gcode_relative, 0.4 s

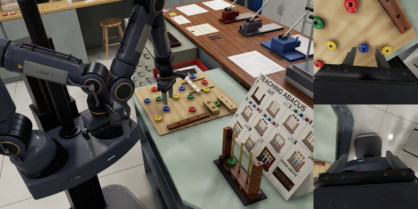R 308 16 1040, 0 0 -100, 0 -100 0, 110. L 5 496 826, 0 0 -100, 39 -92 0, 52. Base. Camera 927 -244 1613, -67 48 -57, 63 77 -9

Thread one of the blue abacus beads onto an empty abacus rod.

T1 G91 G1 X-0.4 Y0.2 Z0.1
T2 G91 G1 X-16.7 Y-2.1 Z-20.3 A0.0 B0.0 C1.2 S51.8
